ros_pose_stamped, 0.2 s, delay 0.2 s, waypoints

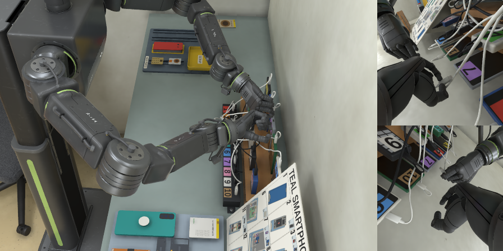R 632 -125 233, 98 -12 -14, 12 99 0, 9, tips 14 24 90, 15 55 91, 5 36 63, -8 34 56, -18 33 50. L 647 -1 203, 93 6 -38, -6 100 0, 1, tips 15 -29 90, 17 -47 92, 6 -38 53, -8 -36 47, -19 -35 43. Base. Camera 492 -991 1109, -7 70 -71, 99 11 0
right_pose: {position: {x: 0.6324, y: -0.1253, z: 0.2335}, orientation: {x: 0.044, y: 0.753, z: -0.040, w: 0.655}}
right_gripper: {position: 0.0086}
right_thumb: {thumb_x: 0.0142, thumb_y: 0.0244, thumb_z: 0.0902}
right_index: {index_x: 0.0145, index_y: 0.0547, index_z: 0.0913}
right_middle: {middle_x: 0.0052, middle_y: 0.0364, middle_z: 0.0627}
right_ring: {ring_x: -0.0083, ring_y: 0.0341, ring_z: 0.0556}
right_little: {little_x: -0.0183, little_y: 0.0328, little_z: 0.0501}
left_pose: {position: {x: 0.6471, y: -0.0012, z: 0.2029}, orientation: {x: -0.023, y: 0.829, z: 0.018, w: 0.559}}
left_gripper: {position: 0.0012}
left_thumb: {thumb_x: 0.0154, thumb_y: -0.0286, thumb_z: 0.0905}
left_index: {index_x: 0.0170, index_y: -0.0470, index_z: 0.0918}
left_middle: {middle_x: 0.0057, middle_y: -0.0380, middle_z: 0.0528}
left_ring: {ring_x: -0.0081, ring_y: -0.0363, ring_z: 0.0469}
left_little: {little_x: -0.0185, little_y: -0.0349, little_z: 0.0427}
base: {forward: 0.0000, left: 0.0000, turn_left: 0.000}

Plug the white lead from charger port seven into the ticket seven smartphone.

right_pose: {position: {x: 0.6324, y: -0.1247, z: 0.2340}, orientation: {x: 0.043, y: 0.755, z: -0.040, w: 0.653}}
right_gripper: {position: 0.0090}
right_thumb: {thumb_x: 0.0144, thumb_y: 0.0239, thumb_z: 0.0907}
right_index: {index_x: 0.0138, index_y: 0.0555, index_z: 0.0921}
right_middle: {middle_x: 0.0052, middle_y: 0.0368, middle_z: 0.0625}
right_ring: {ring_x: -0.0084, ring_y: 0.0342, ring_z: 0.0550}
right_little: {little_x: -0.0176, little_y: 0.0328, little_z: 0.0494}
left_pose: {position: {x: 0.6523, y: -0.0014, z: 0.1952}, orientation: {x: -0.024, y: 0.830, z: 0.016, w: 0.557}}
left_gripper: {position: 0.0005}
left_thumb: {thumb_x: 0.0154, thumb_y: -0.0346, thumb_z: 0.0875}
left_index: {index_x: 0.0170, index_y: -0.0400, index_z: 0.0888}
left_ring: {ring_x: -0.0081, ring_y: -0.0361, ring_z: 0.0472}
left_little: {little_x: -0.0183, little_y: -0.0349, little_z: 0.0426}
base: {forward: 0.0002, left: 0.0005, turn_left: 0.000}
